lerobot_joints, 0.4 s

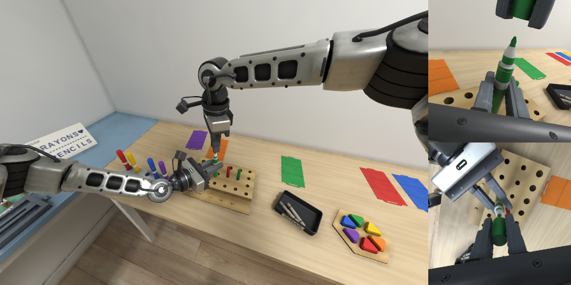R joints 109 4 -109 77 -67 78 -41, 460 31 219, 0 0 -100, 95 31 0, 18. L joints 71 44 -115 112 -59 -35 -51, 466 23 129, 66 -74 -14, -74 -67 1, 17. Torso joints 432. Base. Head 5 40. Camera 124 7 515, 76 6 -64, 8 -100 0
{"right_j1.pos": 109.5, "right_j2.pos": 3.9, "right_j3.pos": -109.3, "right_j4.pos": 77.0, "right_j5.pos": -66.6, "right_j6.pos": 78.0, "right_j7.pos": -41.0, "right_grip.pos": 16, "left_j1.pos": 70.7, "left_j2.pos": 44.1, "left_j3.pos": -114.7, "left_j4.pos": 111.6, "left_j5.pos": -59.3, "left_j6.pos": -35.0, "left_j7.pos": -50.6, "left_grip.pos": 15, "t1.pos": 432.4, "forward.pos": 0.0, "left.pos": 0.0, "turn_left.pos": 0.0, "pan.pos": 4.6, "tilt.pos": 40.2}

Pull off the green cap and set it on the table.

{"right_j1.pos": 109.9, "right_j2.pos": 3.9, "right_j3.pos": -108.9, "right_j4.pos": 76.7, "right_j5.pos": -66.2, "right_j6.pos": 78.7, "right_j7.pos": -41.2, "right_grip.pos": 0, "left_j1.pos": 70.8, "left_j2.pos": 44.1, "left_j3.pos": -114.7, "left_j4.pos": 111.7, "left_j5.pos": -59.2, "left_j6.pos": -35.0, "left_j7.pos": -50.7, "left_grip.pos": 0, "t1.pos": 432.3, "forward.pos": -0.1, "left.pos": 0.0, "turn_left.pos": 0.0, "pan.pos": 4.6, "tilt.pos": 40.1}
